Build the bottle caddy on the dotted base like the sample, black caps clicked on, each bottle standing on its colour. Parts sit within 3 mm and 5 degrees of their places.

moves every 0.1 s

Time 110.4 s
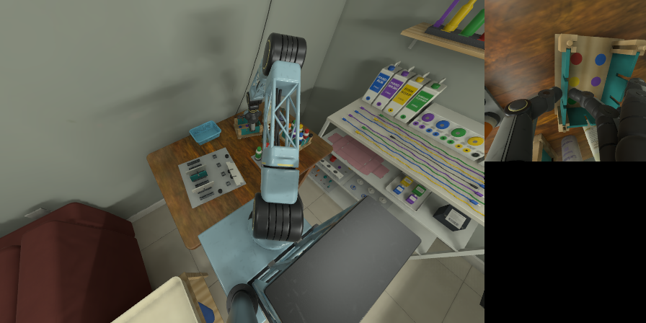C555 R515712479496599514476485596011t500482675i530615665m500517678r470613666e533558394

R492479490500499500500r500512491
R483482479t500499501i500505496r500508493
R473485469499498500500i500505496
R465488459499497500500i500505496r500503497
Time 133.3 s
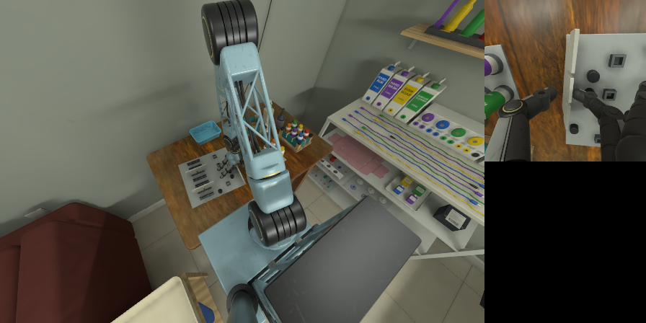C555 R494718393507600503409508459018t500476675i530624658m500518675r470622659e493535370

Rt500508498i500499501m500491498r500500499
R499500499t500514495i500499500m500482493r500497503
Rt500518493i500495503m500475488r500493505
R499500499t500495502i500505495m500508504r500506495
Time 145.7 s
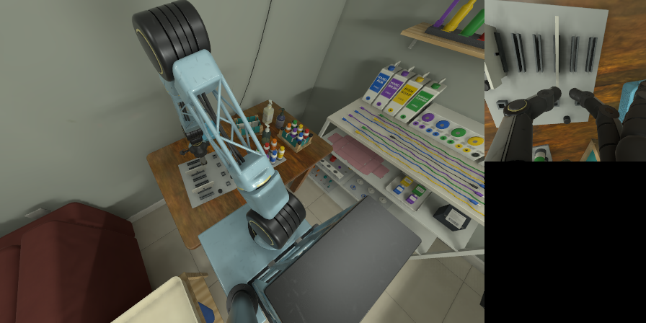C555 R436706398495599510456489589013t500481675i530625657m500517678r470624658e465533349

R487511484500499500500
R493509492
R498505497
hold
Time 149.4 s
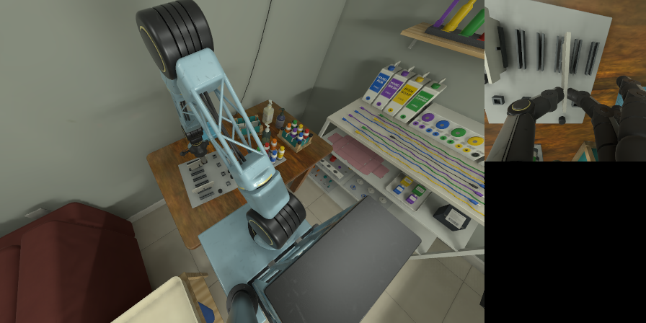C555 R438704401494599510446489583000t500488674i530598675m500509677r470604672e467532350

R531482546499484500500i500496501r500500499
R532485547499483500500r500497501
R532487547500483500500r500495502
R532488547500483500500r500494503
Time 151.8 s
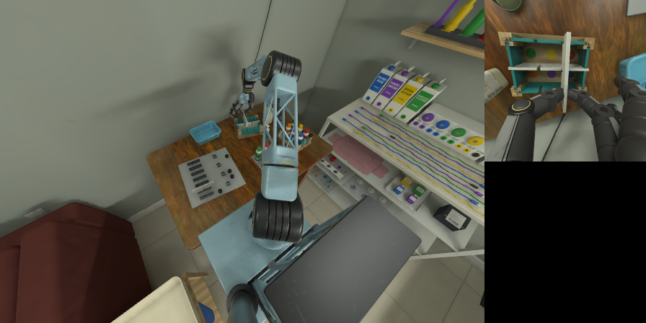C555 R503697499489599497404489476000t500488674i530594676m500509677r470594677e535574402

hold
hold
hold
R500505500
R500511500
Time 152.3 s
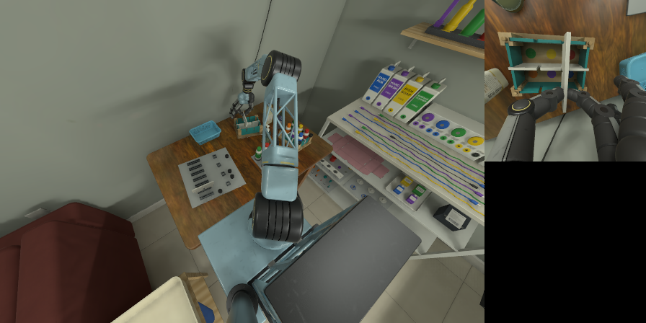C555 R503697499489599498404489476000t500488674i530594676m500509677r470594677e535574402

R500516500499500501500
R500517501
R500515501
R500513500
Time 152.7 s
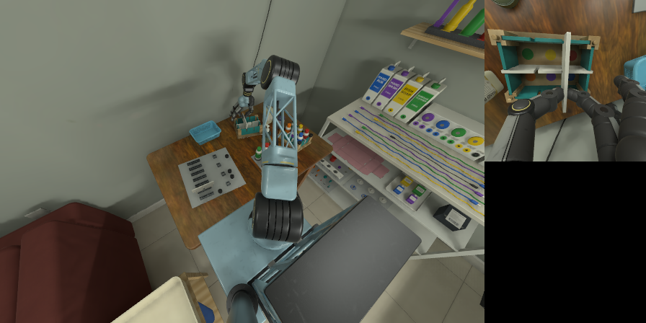C555 R503704499488599496404488476000t500488674i530594676m500509677r470594677e535579404

R500508499
hold
hold
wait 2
R500501500
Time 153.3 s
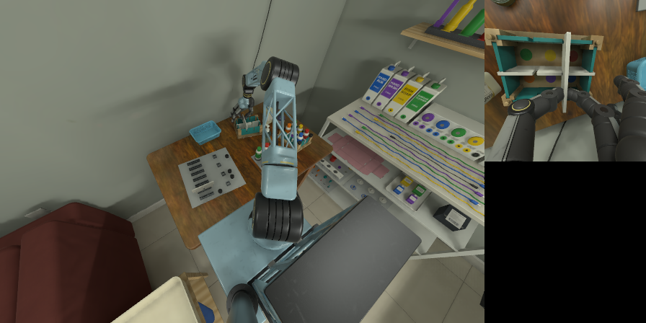C555 R503706499488599497404488476000t500488674i530594676m500509677r470594677e535580404

R500503500
R500505500
R500506500
R500506500
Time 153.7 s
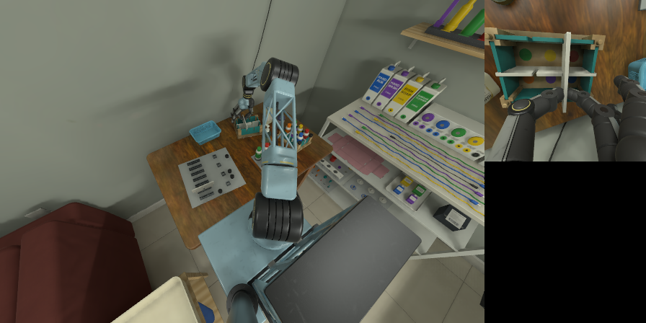C555 R503708499488599497404488476000t500488674i530594676m500509677r470594677e535581405

R500506500
R500506500
R500506500
R500506500
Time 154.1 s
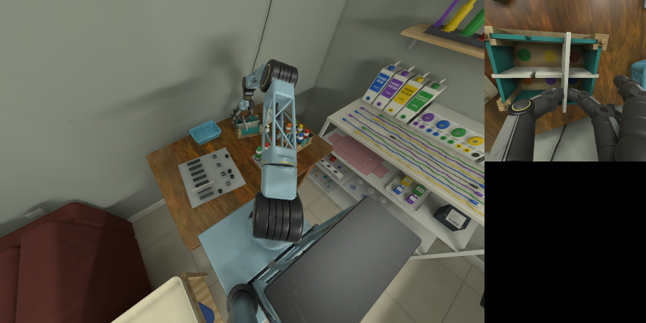C555 R503711499488599497404488476000t500488674i530594676m500509677r470594677e535583405

R500506500
R499506500
R499506500
R500506500
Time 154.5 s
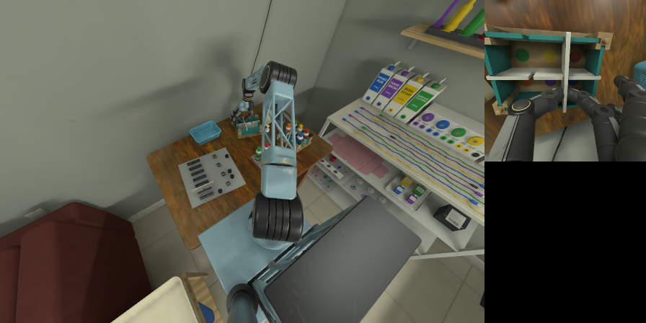C555 R503713500488599497404488476000t500488674i530594676m500509677r470594677e535584406

R500506500
R500504499
R500502499
hold
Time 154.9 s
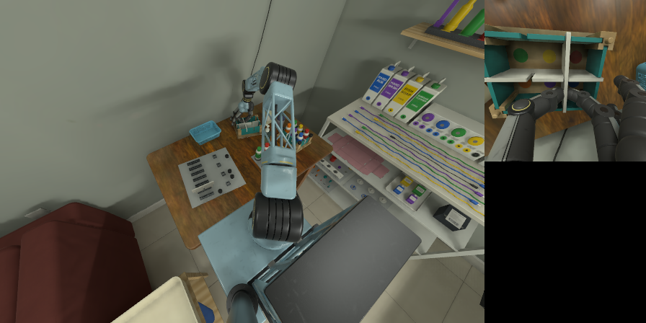C555 R503715499488599497404488476000t500488674i530594676m500509677r470594677e535585406

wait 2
Rt500517492m500472484
Rt500501500m500499500
Rt500499500m500500501
Rm500500499
Rt500499499m500499499
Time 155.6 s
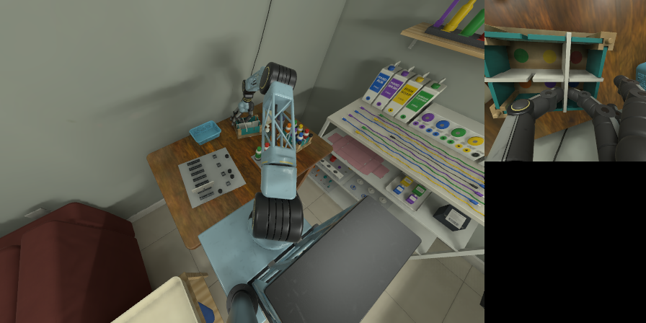C555 R503715499488599497404488476003t500486675i530594676m500512678r470594677e535585406

Rt500499500i500502499m500500499r500502499
Rt500497500m500502500
Rt500497500m500502499
Rt500497500
Ri500512494m500503500r500512493
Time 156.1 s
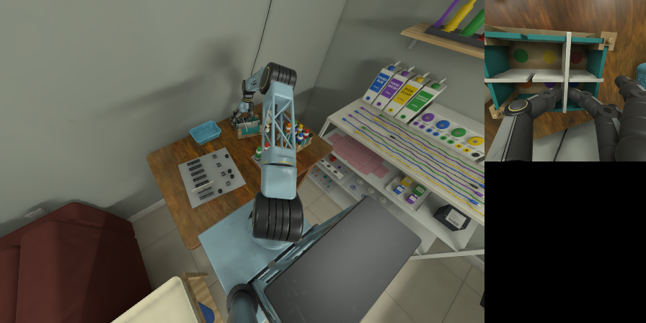C555 R503715499488599497404488476008t500483674i530596675m500514677r470596676e535585406

R500495500t500499501i500516491r500517490
R500487500i500520488r500516490
R498481497t500499501i500517489r500514491
R496480490500502500500i500512491m500501501r500511492
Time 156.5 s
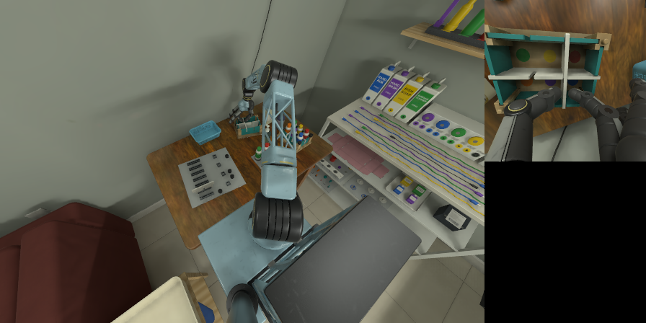C555 R503711499488599497404488476011t500481675i530618663m500516677r470615665e535582405

R491482479500506499500i500506495r500509493
R487484465500510499500i500502498r500506495
R482485454500513500500i500505496
R480488447500515500500
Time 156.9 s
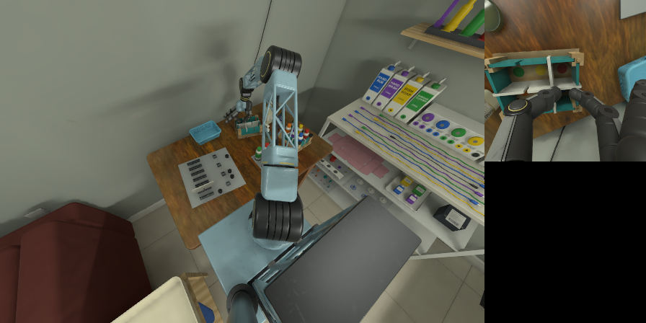C555 R498704487488599499401488488013t500481676i530622660m500517678r470624658e533567399

R478490445499515500500i500503497
R478493445499515500500
R479493446499515500500
R479494446499515500500
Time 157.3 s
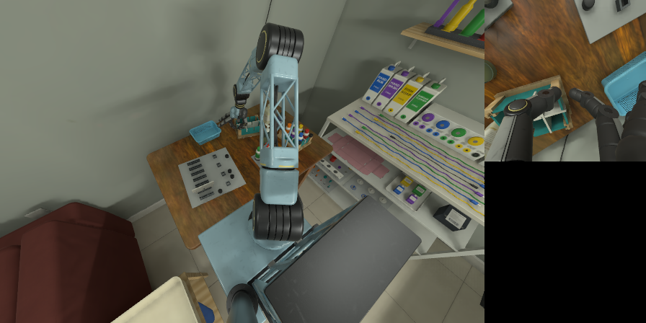C555 R489701465488599501401488510013t500481676i530625657m500517678r470624657e526550388

R478495445500515500500
R478496445500515500500
R479497445499515500500
R478497446499515500500
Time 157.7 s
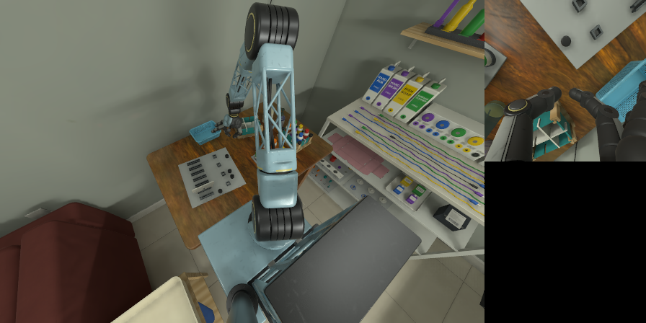C555 R481700443489599504406488530013t500481676i530625657m500517678r470624657e517538378

R478498445499516499500
R478498445499515499500
R478499445499515500500
R479500446499515500500
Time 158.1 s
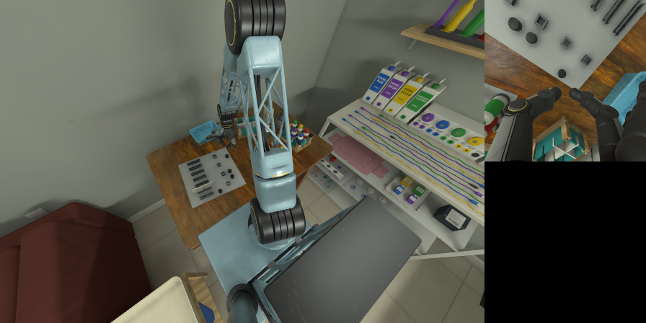C555 R472699421490599506414488550013t500481676i530625657m500517678r470624657e506529367

R478501445500515500500
R478502445500515499500
R478503446500515499500
R479504447499515500500
